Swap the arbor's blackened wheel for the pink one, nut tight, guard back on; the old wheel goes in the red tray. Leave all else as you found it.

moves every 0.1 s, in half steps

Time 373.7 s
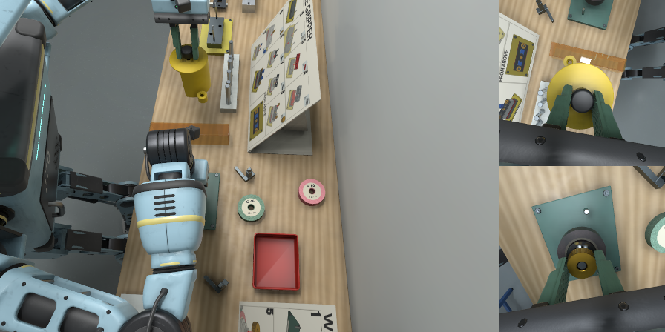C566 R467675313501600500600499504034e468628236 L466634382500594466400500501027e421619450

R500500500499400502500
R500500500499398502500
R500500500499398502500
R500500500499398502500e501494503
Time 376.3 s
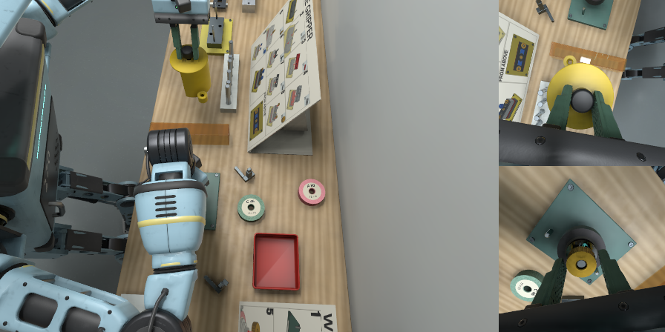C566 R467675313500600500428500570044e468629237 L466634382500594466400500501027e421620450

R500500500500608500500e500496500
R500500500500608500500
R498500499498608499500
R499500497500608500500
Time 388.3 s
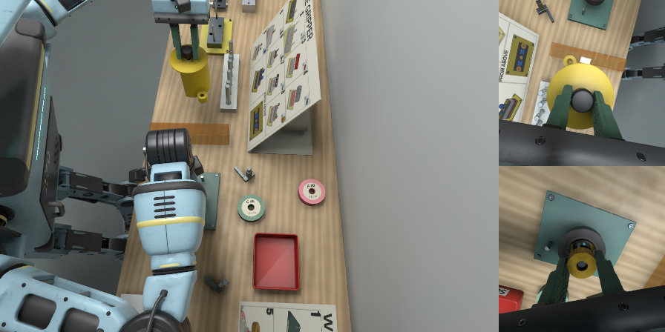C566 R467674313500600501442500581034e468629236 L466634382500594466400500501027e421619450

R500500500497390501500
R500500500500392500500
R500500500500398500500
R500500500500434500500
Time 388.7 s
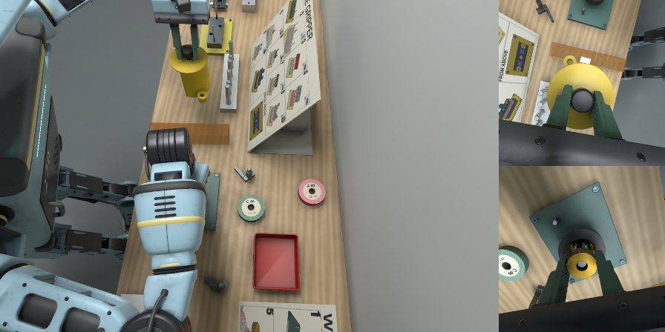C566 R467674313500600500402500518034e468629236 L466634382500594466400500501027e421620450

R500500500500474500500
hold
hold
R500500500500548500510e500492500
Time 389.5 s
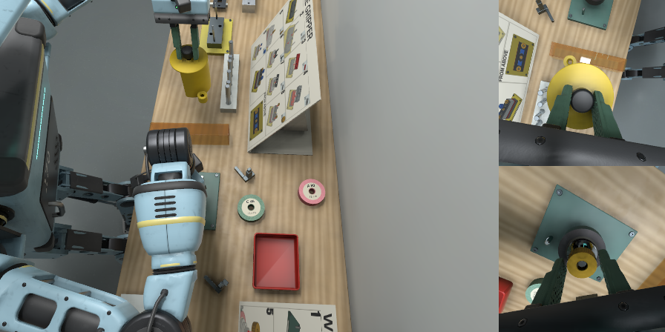C566 R467674313500600500445500584044e468629236 L466634382500594466400500501027e421619450

R500500500500608500500
R500500500500608500500e500494500
R500500500498610499500
R500500500498608499500
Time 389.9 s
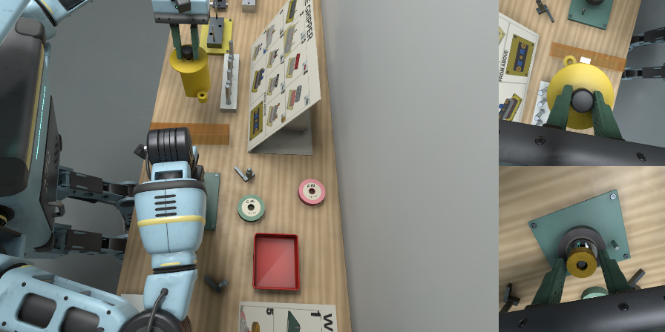C566 R467674313500600500525501597044e468629237 L466634382500594466400500501027e421619450

R500500500501608498500
R500500500501610498500
R498500499500608500500
R500500500500608500500e501496498
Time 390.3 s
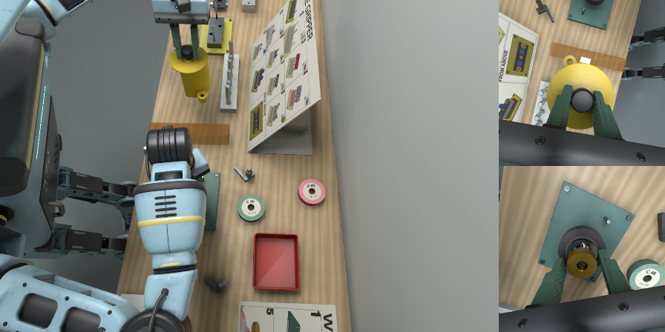C566 R467674313500600500588500547044e468630237 L466634382500594466400500501027e421619450

R500500500501608498500
R500498500501608498500
R500498500500608500500
R500500500500610500500
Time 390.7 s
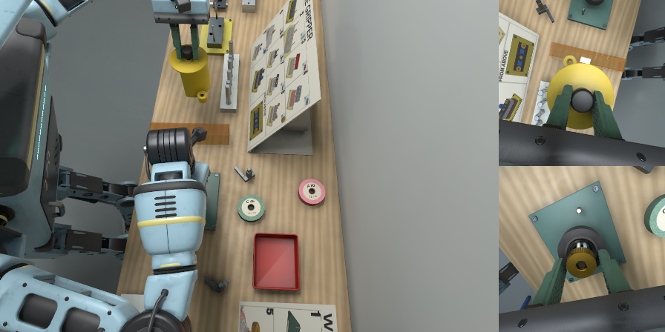C566 R467674313500600500594500467044e468629236 L466634382500594466400500501027e421620450

R500500500500608500500
R500500500500608500500e500496500
R498500499498610499500
R498500499499608497500
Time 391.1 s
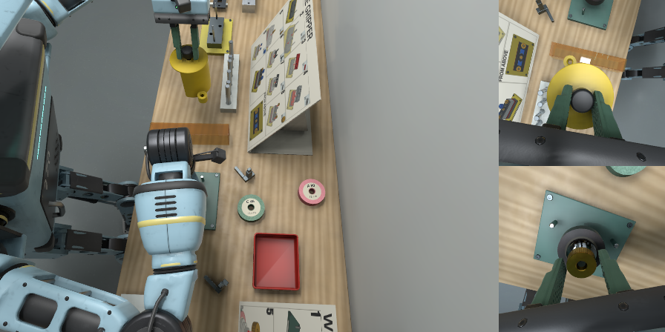C566 R467674313500600500539500408044e468629237 L466634382500594466400500501027e421620450

R500500500501608498500
R500500500500608500500
R500500500500610500500
R500500500500608500500e500496500
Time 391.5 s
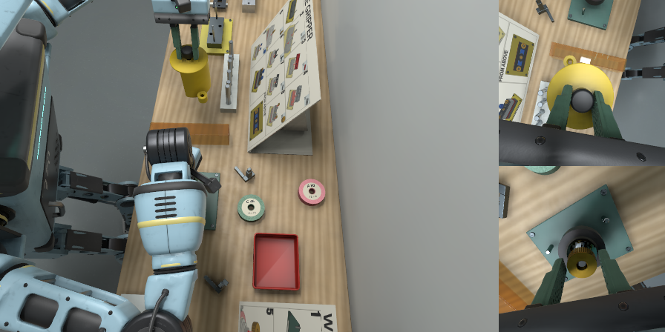C566 R467674313500600500459500409044e468630237 L466634382500594466400500501027e421620450

R500500500500608500500
R500500500500610500500
R500500500500602500500
R500500500498562499500
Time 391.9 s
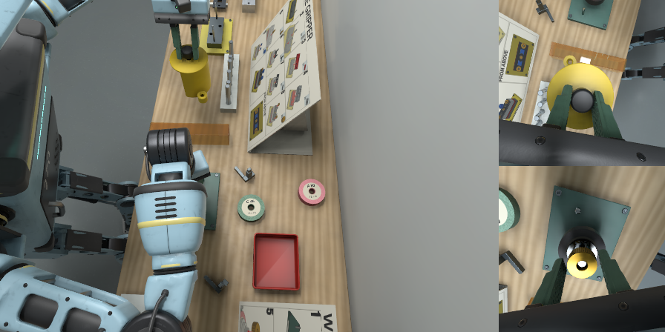C566 R467674313500600500407500463044e468630236 L466634382500594466400500501027e421620450

hold
R500500500500502500500
hold
R500500500500492500460
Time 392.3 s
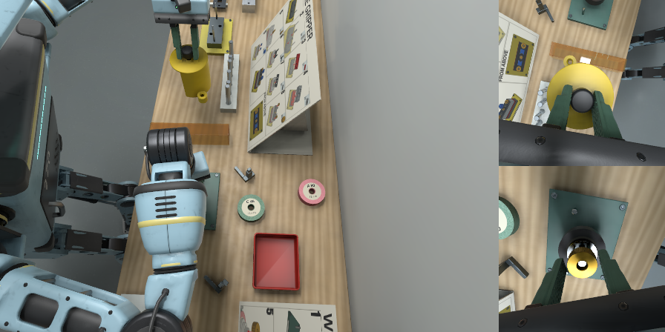C566 R467674313500600500406500466044e468630237 L466634382500594466400500501027e421620450

R500500500500454500460
R500500500500414500460
R500500500500396500490e499494497
R500500500500392500490
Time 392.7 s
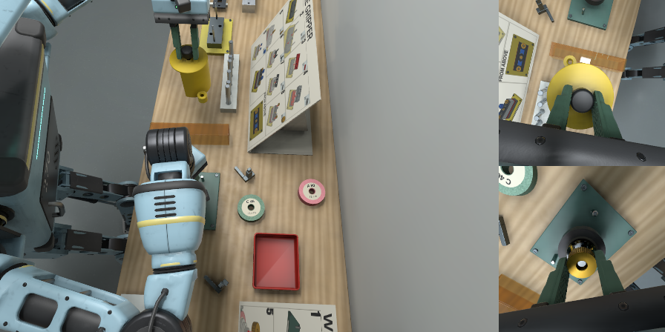C566 R467674313500600500445500416035e468630237 L466634382500594466400500501027e421619450

R500500500500390500490
R500500500499390502500
R500500500499392502500
R500500500499390502500e501494498
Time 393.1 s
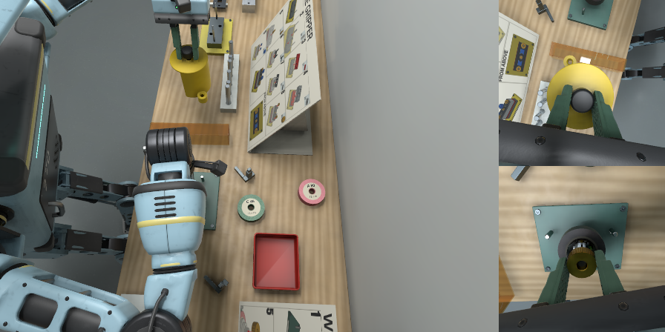C566 R467674313500600500525500403035e468630237 L466634382500594466400500501027e421619450

R500500500500390500500
R500500500500392500500
R500500500499392502500
R500500500499392502500
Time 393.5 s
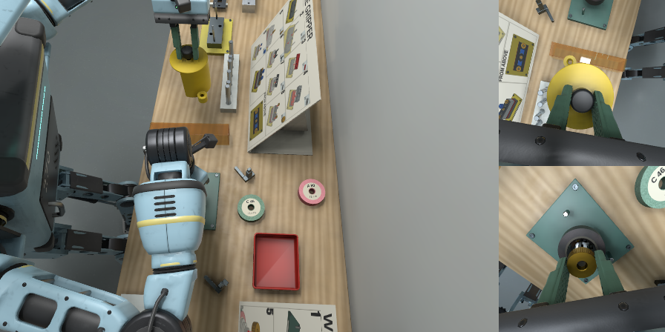C566 R467674313500600500588500453035e468629237 L466634382500594466400500501027e421619450

R500500500500392500500
R500500500502390501500e499496497
R500500500499392502500
R500500500499392502500
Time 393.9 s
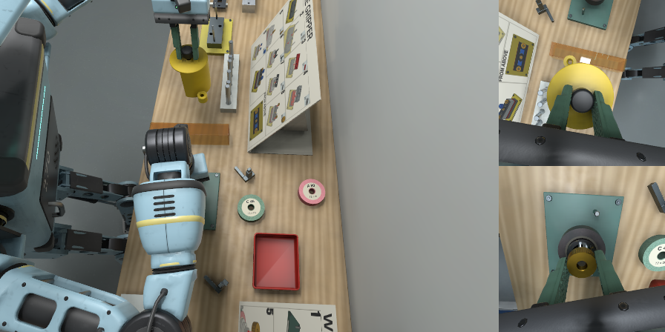C566 R467674313501600500594499533035e468629237 L466634382500594466400500501027e421619450

R500500500499392502500
R500500500499390502500
R500500500499390502500e500496500
R500500500499390502500
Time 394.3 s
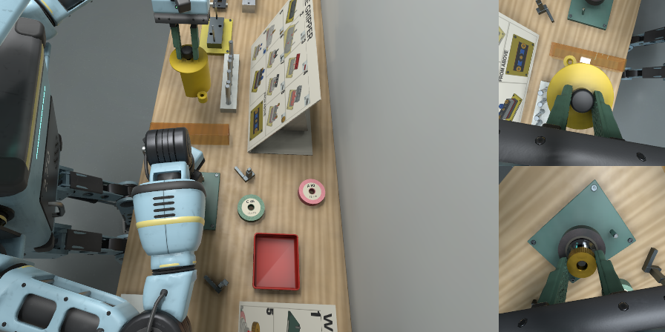C566 R467674313501600501539499592035e468629236 L466634382500594466400500501027e421619450

R500500500499392502500
R500500500499392502500
R500500500497390501500
R500500500497390501500e502494501
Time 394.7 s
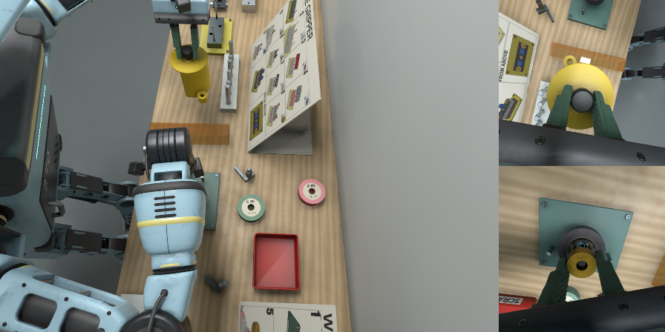C566 R467674313500600500458500591035e468629236 L466634382500594466400500501027e421619450

R500500500500392500500
R500500500500392500500
R500500500500392500500
R500500500500400500500
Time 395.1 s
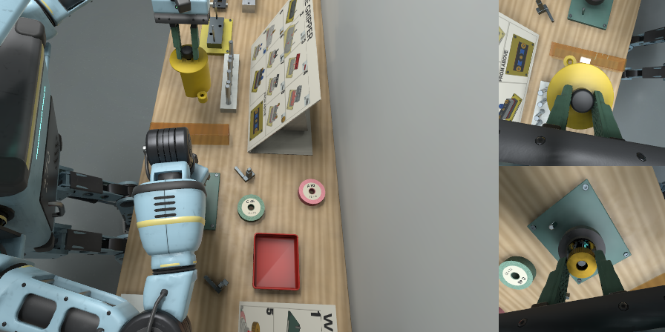C566 R467674313500600500405500532035e468629236 L466634382500594466400500501027e421619450

R500500500500436500500
hold
R500500500500496500500
hold
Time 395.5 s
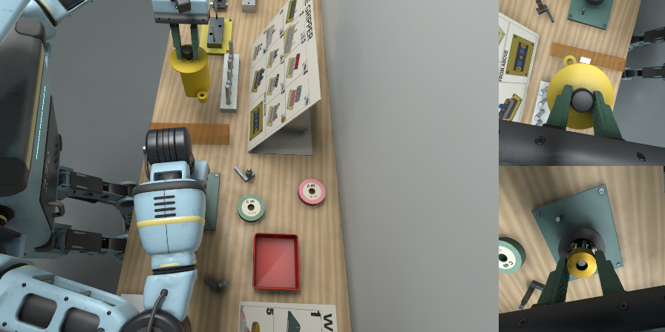C566 R467674313500600500401500513035e468629236 L466634382500594466400500501027e421619450

hold
R500500500500546500510e500494500
R500500500500592500500
R500500500500608500500
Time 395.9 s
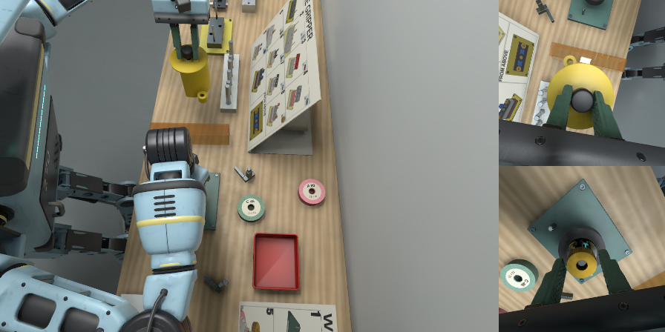C566 R467674313500600500416500555045e468629236 L466634382500594466400500501027e421619450

R500502500500610500500
R500500500500610500500
R500500500500608500500e501494498
R500500500500608500500
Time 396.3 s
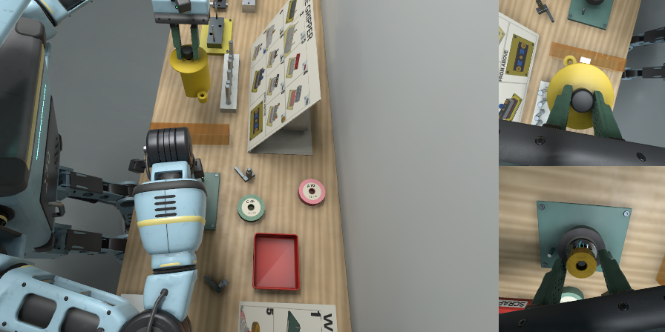C566 R467674313500600500484500599045e468629236 L466634382500594466400500501027e421620450

R500500500500608500500
R498500499498608499500
R498500499498608499500
R500500500501608498500
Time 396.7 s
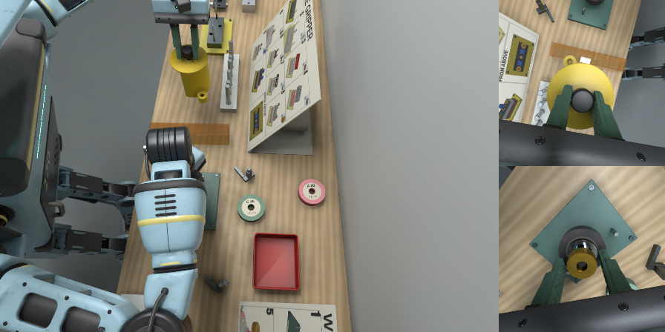C566 R467674313500600500562500579045e468629237 L466634382500594466400500501027e421620450

R500500500501608498500
R500500500501608498500e500494496
R500500500500608500500
R500498500500608500500
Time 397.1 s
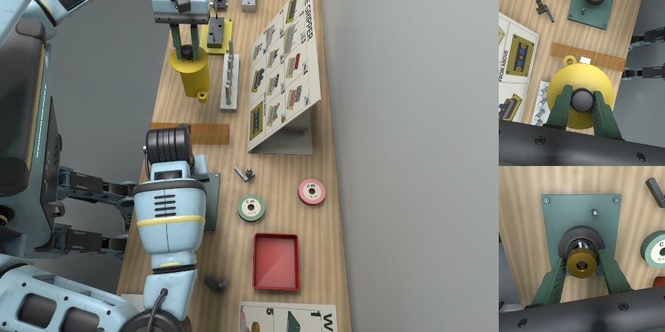C566 R467674313500600500600500507045e468629236 L466634382500594466400500501027e421620450

R500500500500608500500
R500500500501608498500
R500500500501610498500
R500500500500610500500e500496500
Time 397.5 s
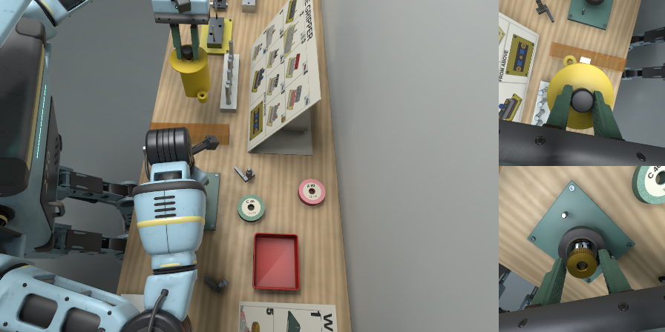C566 R467674313500600500573500431045e468630236 L466634382500594466400500501027e421620450

R500500500500608500500
R500500500500608500500
R498500499500608500500
R500500500498608499500
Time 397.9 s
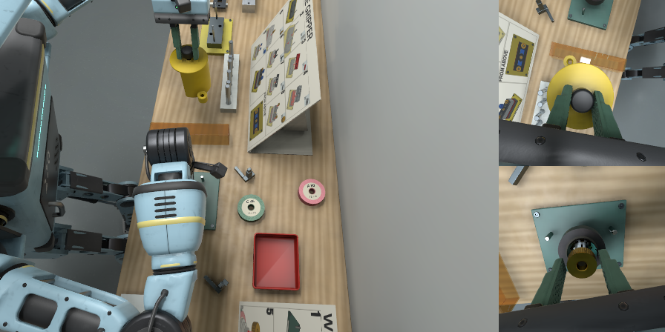C566 R467674313500600500498500400045e468629236 L466634382500594466400500501027e421620450

R500500500498608499500
R500500500500608500500e500496500
R501500498501608498500
R501500498501608498500
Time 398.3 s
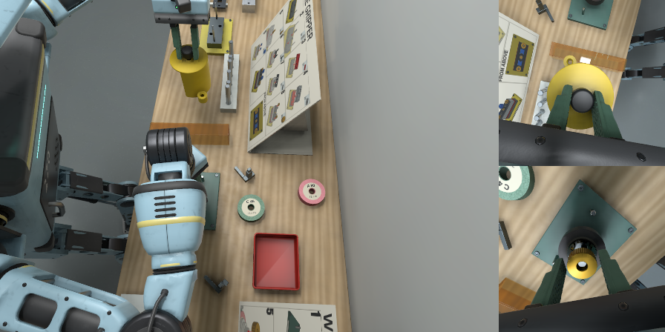C566 R467674313500600500425500433045e468629236 L466634382500594466400500501027e421620450

R500500500500602500500
R499500502500562500500
R499500502500520500500
R498500499
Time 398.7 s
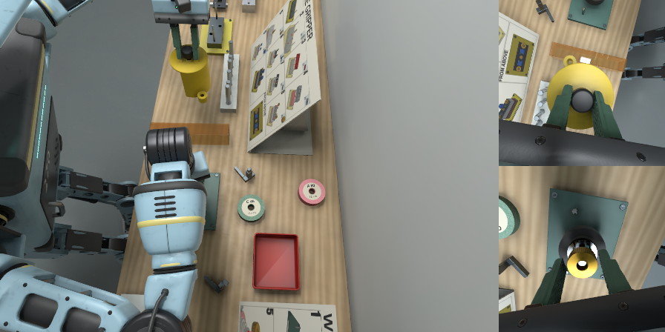C566 R467674313500600500406500466045e468630237 L466634382500594466400500501027e421620450

hold
R500500500500492500460
R500500500500456500460
R500500500500416500464e500494500
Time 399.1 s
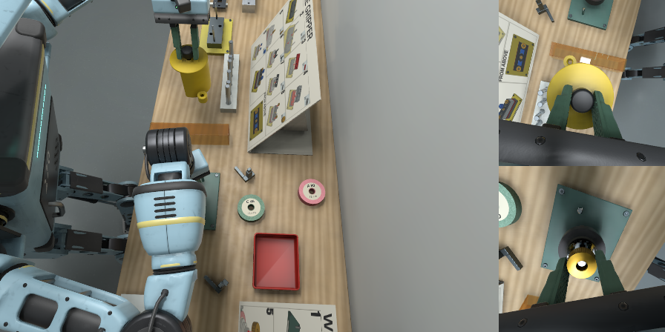C566 R467674313500600500416500445035e468630236 L466634382500594466400500501027e421620450

R500500500499398502500
R500498500499394502500
R500498500500396500500
R500498500500396500500
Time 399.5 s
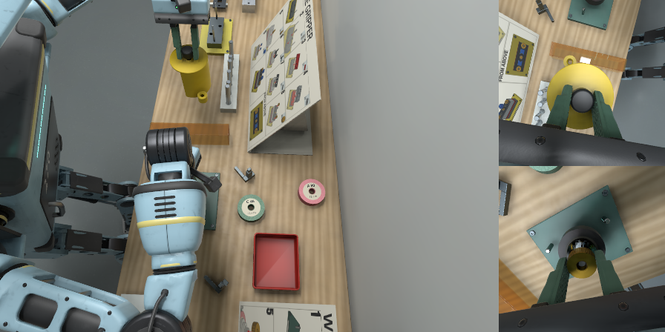C566 R467674313500600500481500402035e468630236 L466634382500594466400500501027e421620450

R500498500500394500500e500494500
R500498500500394500500
R500498500499394502500
R500498500499394502500
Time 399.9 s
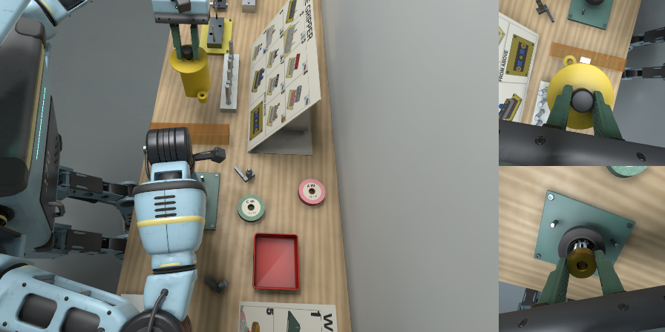C566 R467674313500600500558500418035e468629237 L466634382500594466400500501027e421619450

R500498500500394500500
R500498500500394500500e501494498
R500498500500394500500
R500496500500394500500
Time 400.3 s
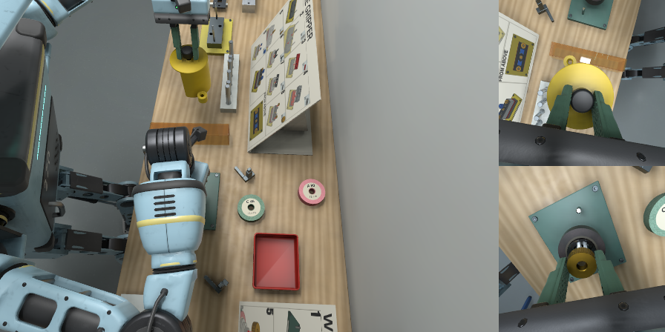C566 R467674313500600500599500485035e468629237 L466634382500594466400500501027e421620450

R500496500499396502500
R500496500499394502500
R500496500499394502500
R500496500499394502500e501492498
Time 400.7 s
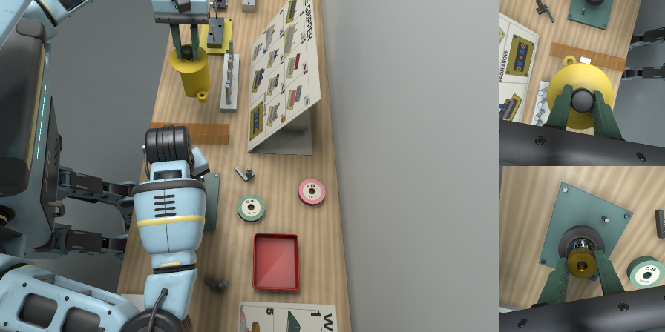C566 R467673313500600500579500561035e468629237 L466634382500594466400500501027e421620450

R500500500499396502500
R500500500500394500500
R500498500502394501500
R500498500499402502500
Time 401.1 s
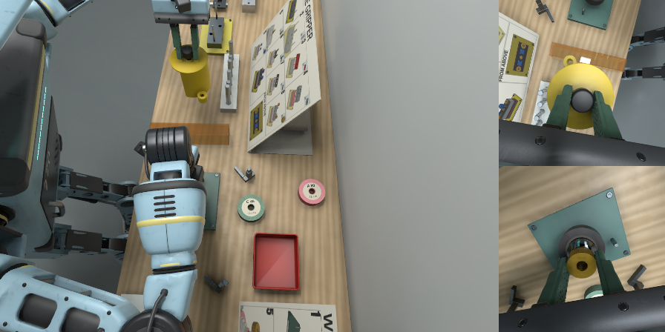C566 R467673313500600500511500599035e468629237 L466634382500594466400500501027e421620450

R500500500500440500500
R498500499500478500500
hold
hold
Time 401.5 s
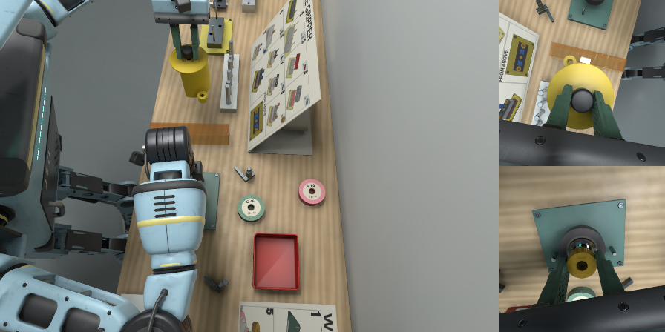C566 R467673313500600500493500600035e468629237 L466634382500594466400500501027e421620450

R500482500500510500500
R501466498500518500500
R499458491500526500500
R497458481500532500500e494470487
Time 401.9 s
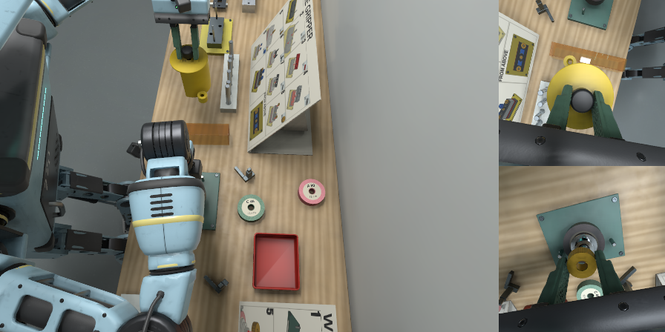C566 R467666312500600500509500600035e468626236 L466634382500594466400500501027e421620450

R496472466500536500500
R496492451500538500500
R495506438500536500500
R493512432500536500500
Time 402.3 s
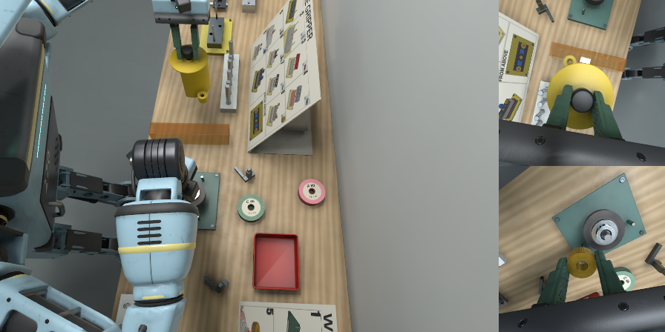C566 R466665300500600500536499593035e464624226 L466634382500594466400500501027e421620450

R492516430500538500500
R494518431500536500500
R493520437500536500500
R495526444499536502500
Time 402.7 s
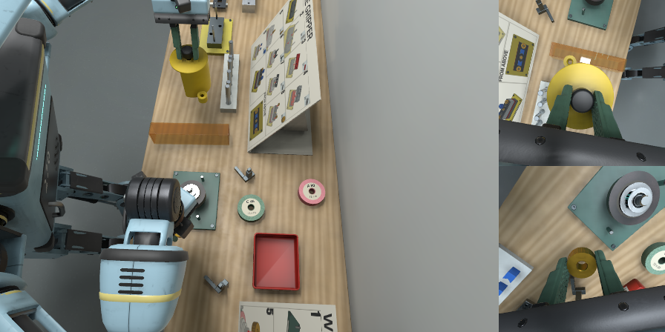C566 R465669285500600501561499579035e454626211 L466634382500594466400500501027e421620450

R496536455497536501500
R496544466498536499500
R497554480501536498500e477514478
R499562491500536500500
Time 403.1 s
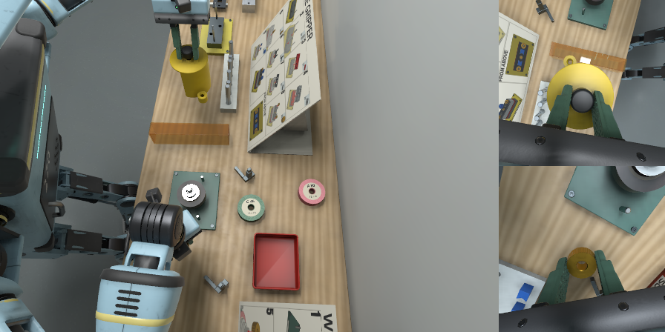C566 R465680279500600500581500559035e448630204 L466634382500594466400500501027e421620450

R499562497500534500500
R500558500500530500500
R500544500500522500500
R498530499500514500500
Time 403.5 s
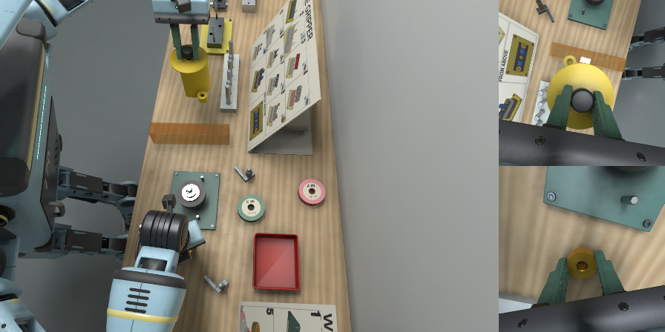C566 R465692279500600500591500542035e447635204 L466634382500594466400500501027e421620450

R500524500
R500520500
R500510500
hold
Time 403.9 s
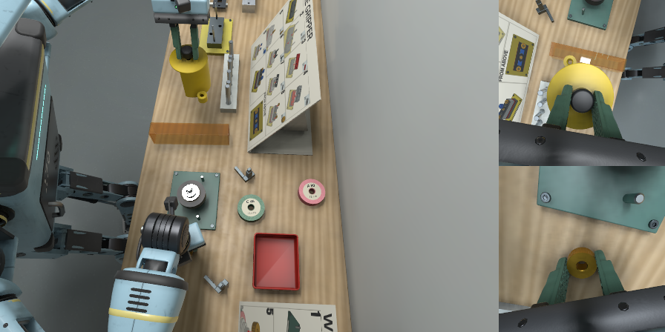C566 R465694279500600500592500540035e446636204 L466634382500594466400500501027e421620450

R500504500500500500500
hold
R500500500
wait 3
R500500500500500500519
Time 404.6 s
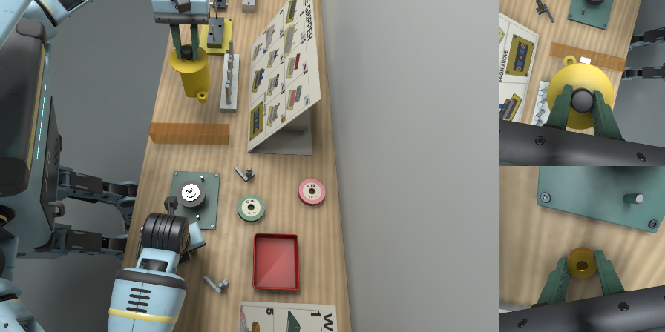C566 R465694279500600500592500540036e446637204 L466634382500594466400500501027e421620450

hold
hold
hold
hold
R500492500502506501500
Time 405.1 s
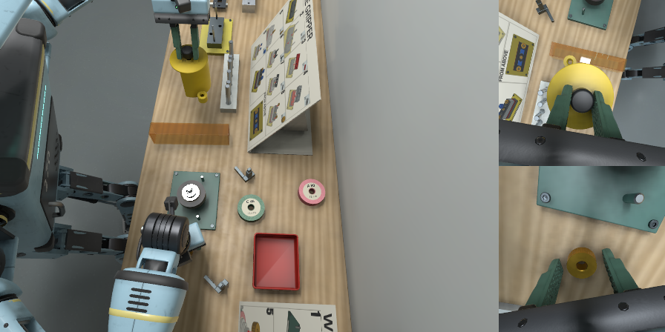C566 R465694279500600500592500540054e446637204 L466634382500594466400500501027e421620450

R500480500503516499500
R499464502505526498500
R499452502508532497500
R501446503508536497500
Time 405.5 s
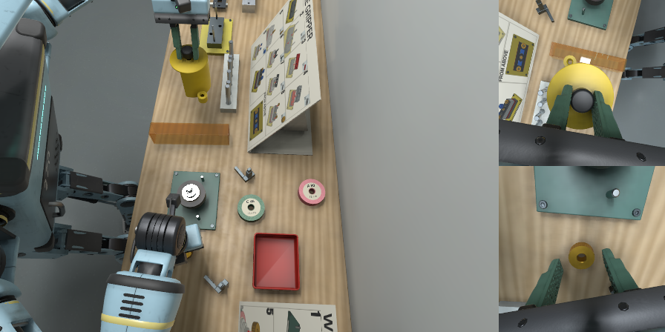C566 R465687279502600504597497523054e445634202 L466634382500594466400500501027e421620450

R501448503507536499500
R501450507510536497500
R502454512510538497500
R503460519508538497500
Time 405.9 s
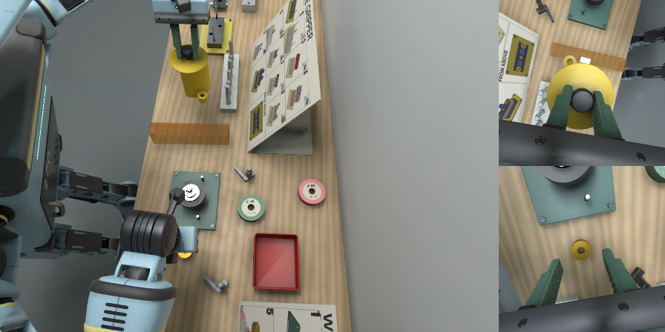C566 R465676281506599510600495494054e444630201 L466634382500594466400500501027e421620450

R503466525508536497500
R502472531507536499500e521486517
R504478538508536497500
R504484545508536497500
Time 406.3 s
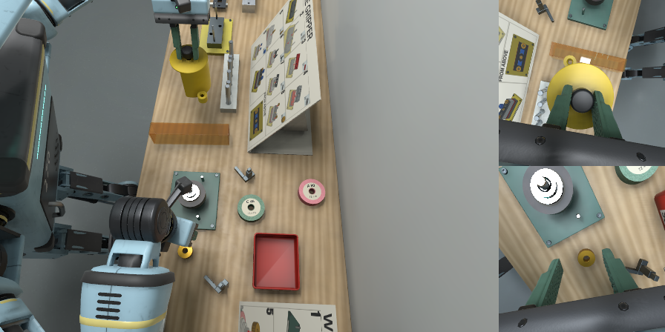C566 R466669288511598513594494467054e449628205 L466634382500594466400500501027e421620450

R504488549510538497500
R504492553510538497500
R505496556508536497500
R505498562508536497500
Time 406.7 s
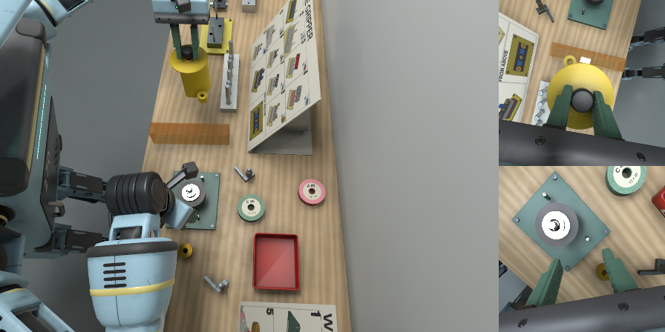C566 R466668299517597516581495441054e457628215 L466634382500594466400500501027e421620450

R505498569510538497500
R505500558508536497500
R504504543508534497500
R502504527508528497500e513500527
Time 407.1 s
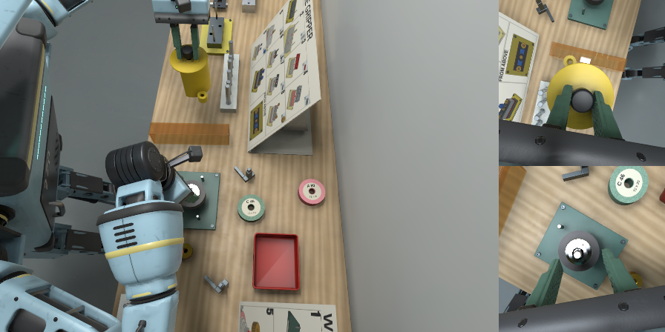C566 R467668312523596516561499421054e464630228 L466634382500594466400500501027e421620450

R500506511505520498500e506498511
R501504503503510499500
hold
hold
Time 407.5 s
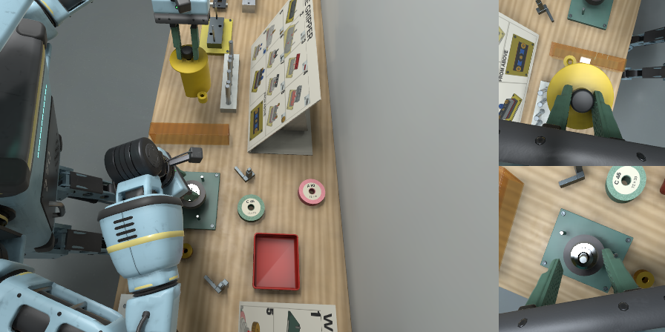C566 R467669313526595516554500416054e465630229 L466634382500594466400500501027e421620450

hold
R498520499500500500496
R498540499
R498542499
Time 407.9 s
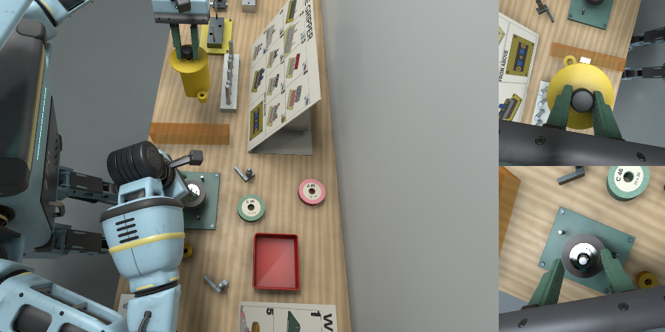C566 R467673313526595516554500416050e465632229 L466634382500594466400500501027e421620450

R499530497
R500516500
R500506500
hold
